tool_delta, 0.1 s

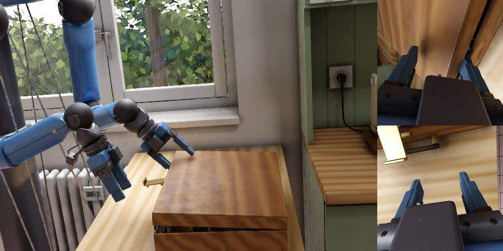R -226 509 1177, 37 93 -4, -11 0 -99, 62. L -71 513 1371, 67 73 -7, -73 68 8, 71. Base. Camera 659, -3 28 96, 100 10 0

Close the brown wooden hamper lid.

R500500500 L500504500500500500499 B500500500
